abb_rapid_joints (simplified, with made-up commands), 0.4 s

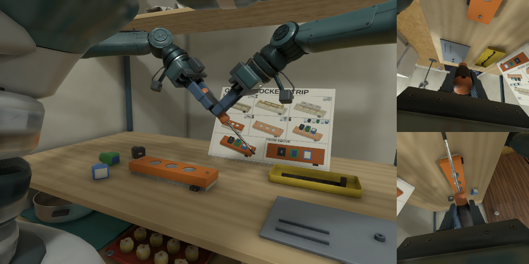R joints 69 65 -76 113 108 -51 -42, 439 -150 219, 14 69 -71, -98 20 0, 30. L joints 79 15 -83 85 106 -57 -41, 445 -124 233, -14 -68 -72, 98 -21 0, 33. Torso joints 454. Base. Camera -140 -244 281, 95 25 -20, 25 -97 1
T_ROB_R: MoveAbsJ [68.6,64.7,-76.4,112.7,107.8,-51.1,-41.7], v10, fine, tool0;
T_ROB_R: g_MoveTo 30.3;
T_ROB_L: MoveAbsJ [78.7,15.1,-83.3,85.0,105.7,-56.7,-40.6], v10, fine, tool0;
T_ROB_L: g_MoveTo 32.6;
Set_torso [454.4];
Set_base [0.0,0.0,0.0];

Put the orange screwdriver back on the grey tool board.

T_ROB_R: MoveAbsJ [68.6,64.7,-76.4,112.8,107.7,-50.9,-41.8], v10, fine, tool0;
T_ROB_R: g_MoveTo 0.4;
T_ROB_L: g_MoveTo 61.6;
Set_base [-0.2,-0.1,0.0];
